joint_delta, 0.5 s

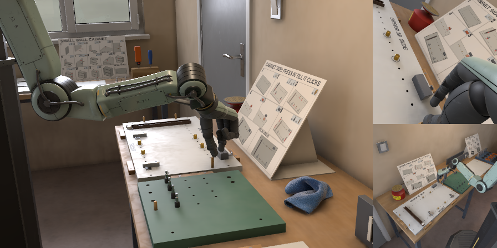R joints -29 10 92 35 -79 -57, 463 361 48, 0 8 -100, 6 100 8, 6, tips 19 38 149, 21 75 150, 8 52 89, -13 49 80. Torso joints 733. Base. Camera 1021 -616 457, -54 79 -28, 83 55 -4

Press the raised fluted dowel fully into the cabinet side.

R501497480503518486501t501499500i500500500m500500500r500500500 B500500500
